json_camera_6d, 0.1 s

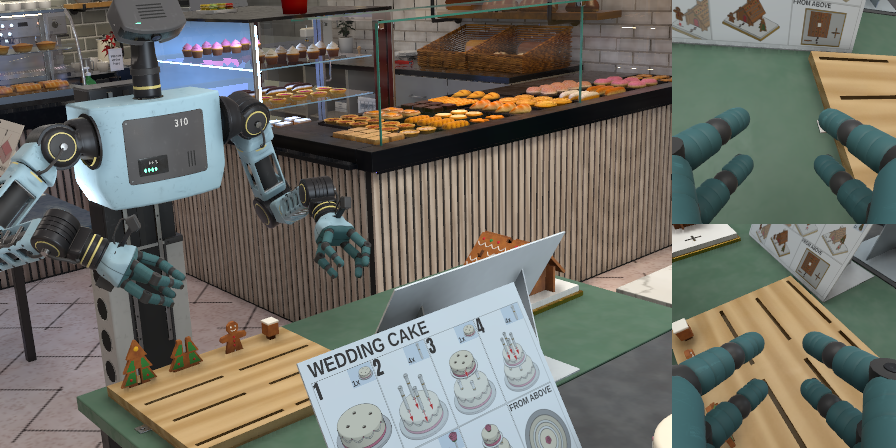R -292 115 1601, 87 44 22, 10 27 -96, 24, tips 19 -20 131, 19 20 131, -19 20 131, -19 -20 131. L 27 90 1897, 32 74 -59, -87 -2 -49, 44, tips 18 30 131, 19 -30 131, -19 -30 131, -19 30 131. Base. Camera 736, -5 -96 -28
{"right": {"position": [-0.292, 0.115, 1.601], "rotation": [0.482, -0.854, -0.195, 0.100, 0.275, -0.956], "gripper": 0.024, "thumb": [0.019, -0.020, 0.131], "index": [0.019, 0.020, 0.131], "middle": [-0.019, 0.020, 0.131], "ring": [-0.019, -0.020, 0.131]}, "left": {"position": [0.027, 0.090, 1.897], "rotation": [0.376, -0.673, -0.637, -0.869, -0.018, -0.494], "gripper": 0.044, "thumb": [0.018, 0.030, 0.131], "index": [0.019, -0.030, 0.131], "middle": [-0.019, -0.030, 0.131], "ring": [-0.019, 0.030, 0.131]}, "base": [0.000, 0.000, 0.000]}

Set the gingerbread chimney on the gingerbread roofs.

{"right": {"position": [-0.292, 0.115, 1.601], "rotation": [0.482, -0.855, -0.194, 0.101, 0.274, -0.957], "gripper": 0.025, "thumb": [0.019, -0.019, 0.131], "index": [0.019, 0.020, 0.131], "middle": [-0.019, 0.020, 0.131], "ring": [-0.019, -0.020, 0.130]}, "left": {"position": [-0.032, 0.099, 1.854], "rotation": [0.257, -0.607, -0.752, -0.911, 0.107, -0.398], "gripper": 0.044, "thumb": [0.018, 0.030, 0.131], "index": [0.019, -0.030, 0.131], "middle": [-0.019, -0.030, 0.131], "ring": [-0.019, 0.029, 0.131]}, "base": [0.000, 0.000, 0.000]}
